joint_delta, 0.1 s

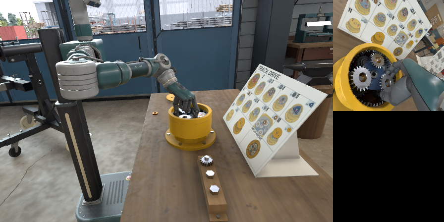R joints 96 81 -101 127 50 -85 77, 453 -351 112, -7 -11 -99, 86 -51 -1, 44, tips 15 18 124, 23 77 125, 5 78 125, -10 43 56, -22 41 51. Torso joints 630. Base. Camera 305 -1056 453, 10 91 -40, 99 -13 -6

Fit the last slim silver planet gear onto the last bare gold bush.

R497496500496499492516485t505544483i498478495m500475491r500500499l500500500 B500500500
